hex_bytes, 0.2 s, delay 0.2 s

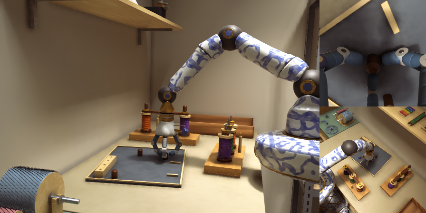R 33 389 1271, 0 100 0, -92 0 -39, 33, tips 0 -25 133, 21 12 132, -21 13 132. Base. Camera 1189, 0 14 99, 100 -2 0

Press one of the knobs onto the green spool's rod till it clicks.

800800800800800800CC98008417FE7C37DF8058327DC7FF800800800
